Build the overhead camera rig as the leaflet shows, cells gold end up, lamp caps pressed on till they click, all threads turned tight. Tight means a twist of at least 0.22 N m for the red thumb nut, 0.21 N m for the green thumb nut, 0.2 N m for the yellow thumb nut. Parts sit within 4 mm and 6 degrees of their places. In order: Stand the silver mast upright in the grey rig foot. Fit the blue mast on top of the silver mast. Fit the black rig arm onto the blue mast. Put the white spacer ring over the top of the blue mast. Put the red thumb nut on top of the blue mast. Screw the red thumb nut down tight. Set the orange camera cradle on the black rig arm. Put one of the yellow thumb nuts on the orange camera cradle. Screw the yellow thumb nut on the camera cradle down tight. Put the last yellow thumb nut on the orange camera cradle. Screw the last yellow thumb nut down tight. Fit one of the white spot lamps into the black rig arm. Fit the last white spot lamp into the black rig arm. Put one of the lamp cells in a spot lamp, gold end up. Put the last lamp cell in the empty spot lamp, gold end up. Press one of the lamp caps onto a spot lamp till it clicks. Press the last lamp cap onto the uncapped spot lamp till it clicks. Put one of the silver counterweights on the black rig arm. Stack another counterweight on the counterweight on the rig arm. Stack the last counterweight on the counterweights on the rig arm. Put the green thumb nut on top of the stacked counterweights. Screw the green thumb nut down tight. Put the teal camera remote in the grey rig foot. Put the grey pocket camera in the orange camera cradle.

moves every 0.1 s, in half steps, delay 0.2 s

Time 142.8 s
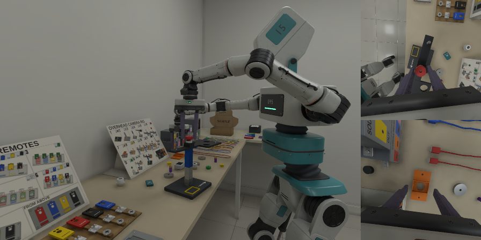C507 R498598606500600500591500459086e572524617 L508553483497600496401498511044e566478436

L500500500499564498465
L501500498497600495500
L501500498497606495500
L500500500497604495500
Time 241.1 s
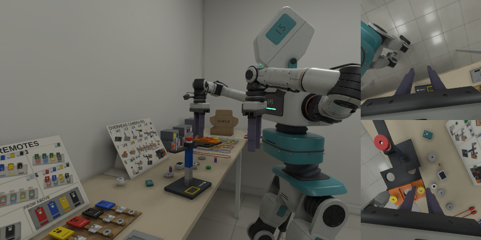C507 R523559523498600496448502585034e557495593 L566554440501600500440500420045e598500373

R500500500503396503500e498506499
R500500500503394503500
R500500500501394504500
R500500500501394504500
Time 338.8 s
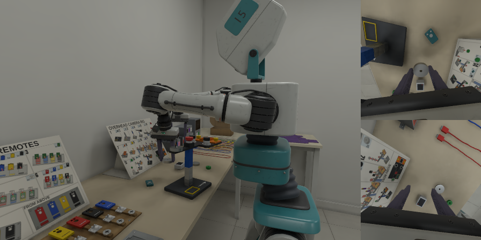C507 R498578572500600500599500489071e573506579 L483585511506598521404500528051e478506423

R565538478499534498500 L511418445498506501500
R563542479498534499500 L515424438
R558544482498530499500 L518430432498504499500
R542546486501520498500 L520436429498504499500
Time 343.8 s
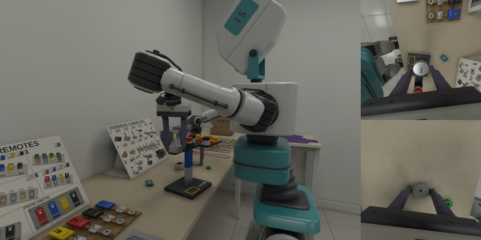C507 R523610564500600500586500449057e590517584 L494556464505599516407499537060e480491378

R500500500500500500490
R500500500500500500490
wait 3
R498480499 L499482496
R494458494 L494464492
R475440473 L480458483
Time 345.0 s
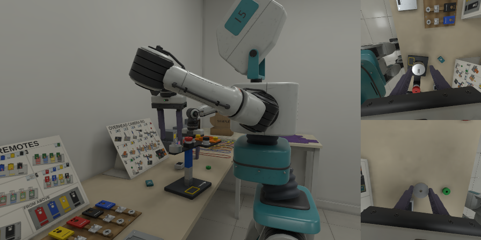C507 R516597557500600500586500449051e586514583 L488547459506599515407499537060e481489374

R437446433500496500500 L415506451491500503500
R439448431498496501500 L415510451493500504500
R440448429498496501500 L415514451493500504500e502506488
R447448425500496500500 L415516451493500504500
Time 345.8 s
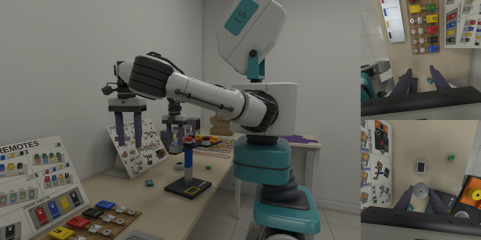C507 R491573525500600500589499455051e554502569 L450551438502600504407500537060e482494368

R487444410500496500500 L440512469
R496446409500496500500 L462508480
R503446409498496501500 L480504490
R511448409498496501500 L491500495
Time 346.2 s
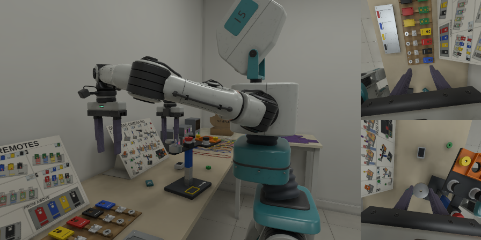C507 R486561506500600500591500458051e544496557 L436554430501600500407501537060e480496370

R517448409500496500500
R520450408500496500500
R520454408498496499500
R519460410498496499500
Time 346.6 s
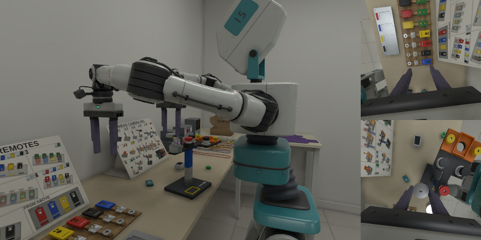C507 R489550485500600500592500461051e538489545 L434554429500600500407500537060e480497371

R517470415e490464436
R513492437e501462450
R507512462e505472470
R505520485e503488489
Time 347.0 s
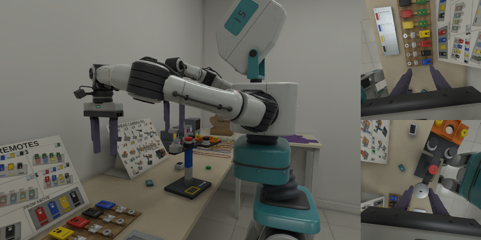C507 R493542466500600499593500463051e534482531 L434554429500600500407500537060e480497370

R501516496e501496498
R500508500
hold
hold
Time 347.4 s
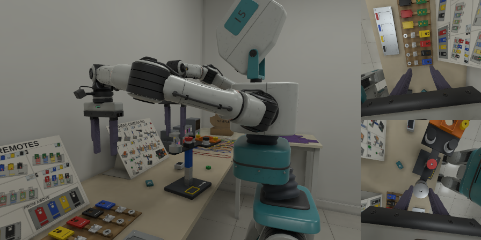C507 R494546463500600499593500462051e534478527 L434554429500600500407500537060e480497370

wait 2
R500500500
R501504498502498501500
R501508498e502494492
R501510498e504494495
R500508500e502498501
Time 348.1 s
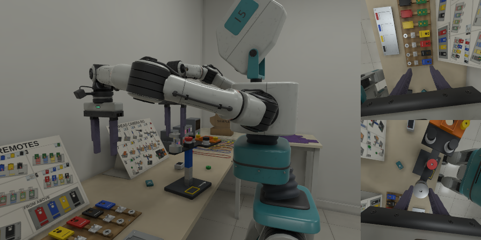C507 R494546463500600499593500463051e534479527 L434554429500600500407500537060e480497370

R500508500e500498500
R500510500e500498500
R501510498
R500498500 L500500500
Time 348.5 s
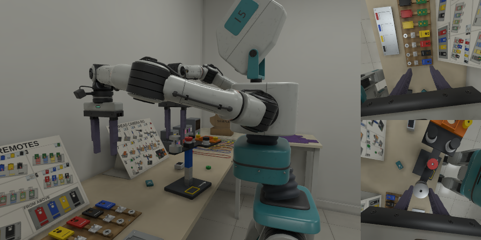C507 R494549463500600499593500463051e535478526 L434554429500600500407500537060e480496370

R501498502
hold
hold
hold
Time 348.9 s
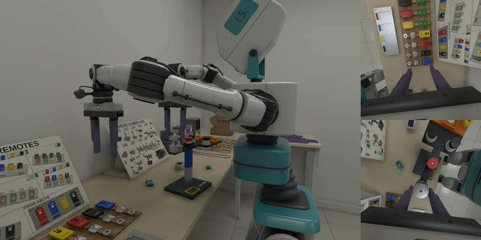C507 R494549463500600499593500463051e535477526 L434554429500600500407500537060e480497370

hold
R502490501
R502482501
R500486500
hold
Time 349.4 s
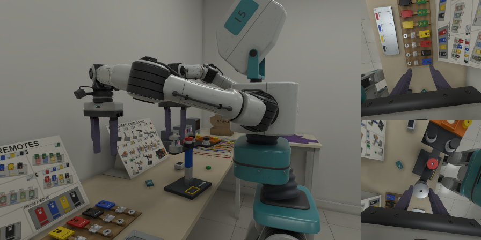C507 R494548463500600500593500463051e535477526 L434554429500600500407500537060e480496370

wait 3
R500500500
R500504500
R500508500
R500510500
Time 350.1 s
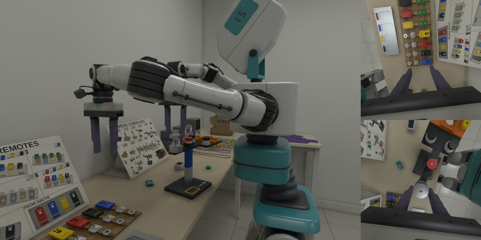C507 R494547463500600500593500463051e535477526 L434554429500600500407500537060e480496370

R500510500
R500510500
R500510500
R502510501
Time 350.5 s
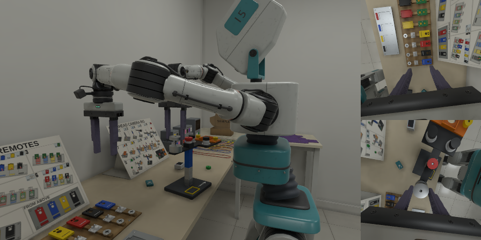C507 R494549463500600499593500463051e535477526 L434554429500600500407500537060e480496370

R502510501
R500510500e501496496
R500510500e501496496
R500510500e499498496
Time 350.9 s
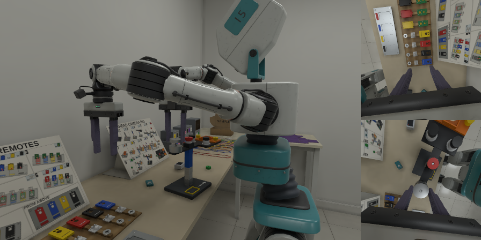C507 R494552463500600500593500463051e534478526 L434554429500600500407500537060e480496370

R500510500
R500510500
R500508500
hold
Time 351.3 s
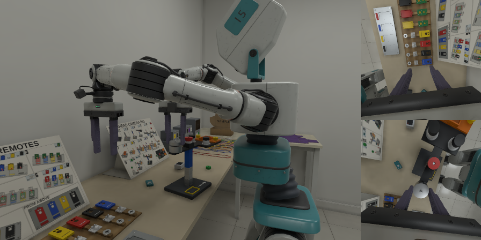C507 R494554463500600500593500463051e534478526 L434554429500600500407500537060e480496370

hold
R500500500500500500510
R500500500500500500509
hold
hold
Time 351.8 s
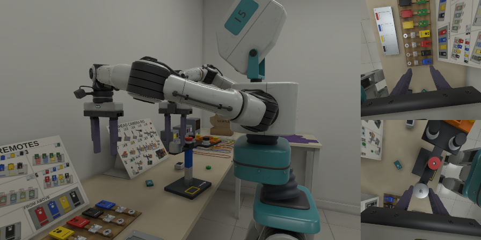C507 R494555463500600500593500463051e534478526 L434554429500600500407500537060e480496370

R500496500
R500480500
R503464505500502500489
R514462523
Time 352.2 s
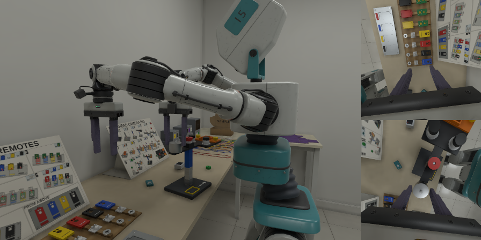C507 R494555463500600500593500463060e534478526 L434554429500600500407500537060e480496370

R526470545
R538480568500502500500
R546488583501504498500e550482578
R550496590501504498500e557486580
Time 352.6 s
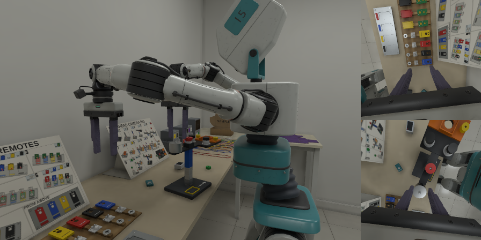C507 R497548468499600500593500462049e538474531 L434554429500600500407500537060e480496370

R550502590501504498500
R550504590501506498500
R550504590
R552506591502504499500
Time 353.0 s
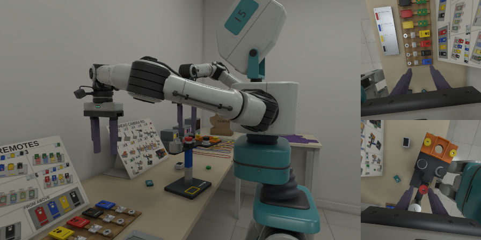C507 R507546487499600499591500460049e550472549 L434554429500600500407500537060e480496370

R552506591502506499500
R550508590501506498500
R548512590501504498500
R549518588502504499500
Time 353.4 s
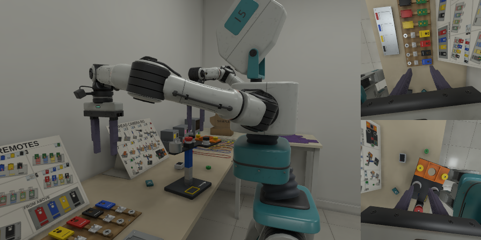C507 R519547507499600499590500456049e567476565 L434554429500600500407500537060e480496370

R549524586502506499500
R548534583
R545544580501504498500
R539560570502506499500
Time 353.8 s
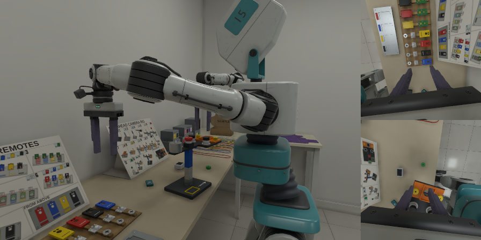C507 R530551526500600500588500452049e586485577 L434554429500600500407500537060e480496370

R531574555e558550516
R519588535502502501500e535540509
R509596519500502500500e515536507
R504600507e498530506
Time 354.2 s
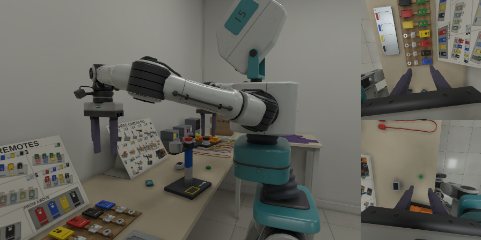C507 R539564541500600500586500450049e602498582 L434554429500600500407500537060e480496370

R501600502e486526504
R500590500e480520502
R498576499e484522504
R498548499e487524500
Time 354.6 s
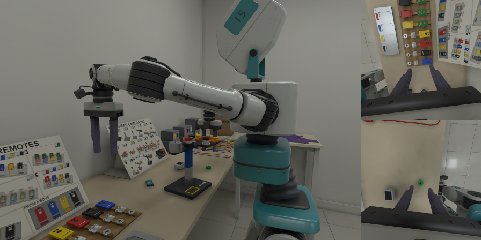C507 R540589544501600500586499449049e601506584 L434554429500600500407500537060e480496370

R500524500e499514502
R500508500e500508500
hold
hold
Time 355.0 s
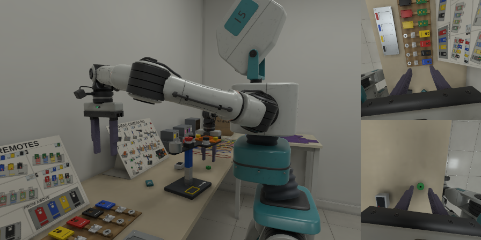C507 R540598544500600500586500449049e600509584 L434554429500600500407500537060e480497370

hold
hold
R500520500
R498542501
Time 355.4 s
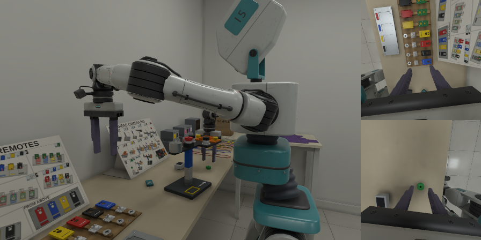C507 R540598544500600500586500449049e600509584 L434554429500600500407500537060e480496370

R498548501
R500542500502500501460e489526501
R500528500502500501460
R500514500500500500460
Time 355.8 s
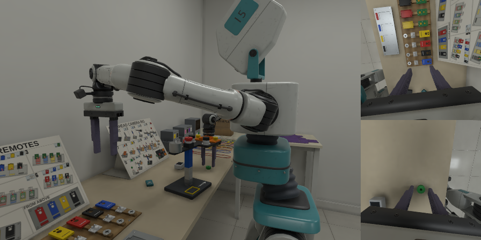C507 R540607544500600500586500449049e597512584 L434554429500600500407500537060e480496370

hold
R500502500
hold
R500500500500500500472
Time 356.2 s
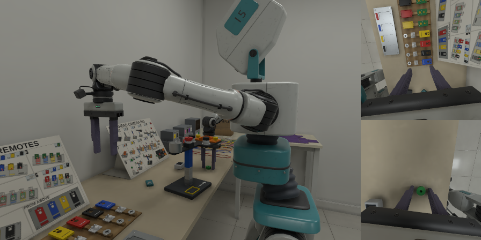C507 R540610544500600500586500449037e596514585 L434554429500600500407500537060e480496370

hold
hold
R500476500
R500448500
R500422500
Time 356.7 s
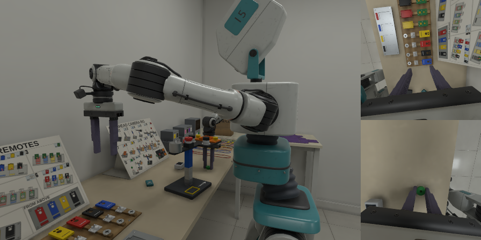C507 R540609544500600500586500449028e596514585 L434554429500600500407500537060e480497370

R500402500
R500394500
R499394498501496498500e511466499
R495394488501490498500e493458496
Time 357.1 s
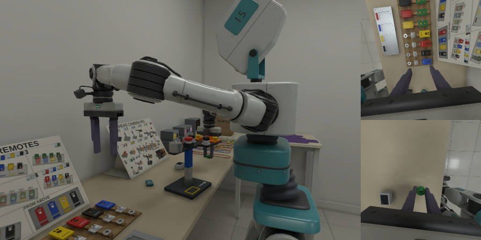C507 R539590544499600500586501449028e601511584 L434554429500600500407500537060e480497370

R488396478501482498500
R479404464498476499500
R473410452498474499500
R465422437500472500500
